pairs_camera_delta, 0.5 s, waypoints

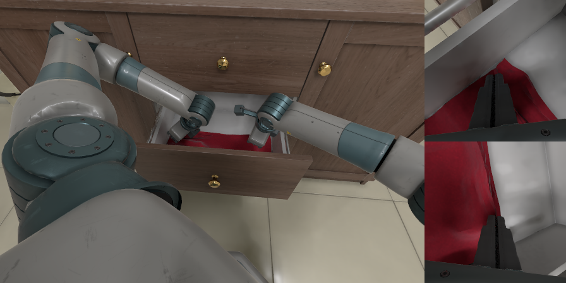R 151 -20 774, -1 21 98, 45 -87 19, 2. L -144 -20 829, -43 26 87, 61 -63 48, 2. Camera 990, 0 -63 -78

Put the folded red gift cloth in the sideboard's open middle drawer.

R: position x=+0 y=+0 z=+0 grip=+1 | L: position x=-4 y=+2 z=-6 rotation rx=+0.5 ry=+0.2 rz=-0.7 grip=+2
